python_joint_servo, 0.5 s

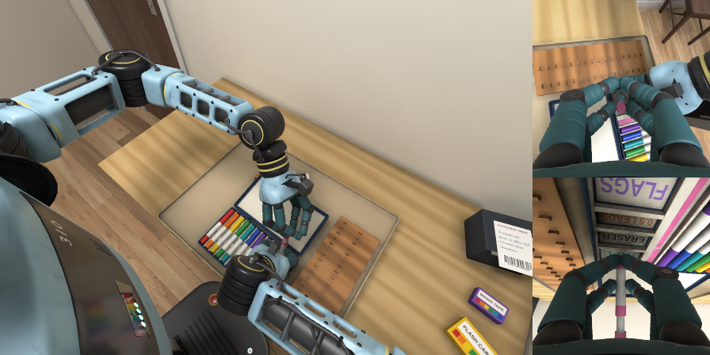R joints 71 36 -111 135 24 -80 4, 350 -52 832, 49 15 -86, -29 96 0, 0, tips 19 -8 130, 19 6 130, -19 12 131, -19 -13 132. L joints 77 33 -88 106 -78 57 -116, 388 -54 936, -18 -60 -78, -98 7 17, 0, tips 19 4 131, 19 -9 131, -19 -13 131, -19 13 131. Torso joints 692. Base. Camera 225 -176 1431, 35 43 -83, 75 -67 -3
right.servo_j([1.243, 0.633, -1.943, 2.351, 0.420, -1.389, 0.063])
right.gripper.move(0.000)
right.move_thumb(0.019, -0.008, 0.130)
right.move_index(0.019, 0.006, 0.130)
right.move_middle(-0.019, 0.012, 0.131)
right.move_ring(-0.019, -0.013, 0.132)
left.servo_j([1.340, 0.573, -1.535, 1.848, -1.356, 0.991, -2.019])
left.gripper.move(0.000)
left.move_thumb(0.019, 0.004, 0.131)
left.move_index(0.019, -0.009, 0.131)
left.move_middle(-0.019, -0.013, 0.131)
left.move_ring(-0.019, 0.013, 0.131)
torso.move(0.692)
base.move(0.000, 0.000, 0.000)

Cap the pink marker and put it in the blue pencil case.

right.servo_j([1.238, 0.634, -1.948, 2.346, 0.412, -1.383, 0.063])
right.move_thumb(0.019, -0.006, 0.130)
right.move_index(0.019, 0.002, 0.129)
right.move_middle(-0.019, 0.007, 0.130)
right.move_ring(-0.019, -0.007, 0.129)
left.servo_j([1.309, 0.571, -1.555, 1.842, -1.386, 0.962, -2.029])
left.move_thumb(0.019, 0.002, 0.130)
left.move_index(0.019, -0.006, 0.129)
left.move_middle(-0.019, -0.007, 0.129)
left.move_ring(-0.019, 0.007, 0.129)
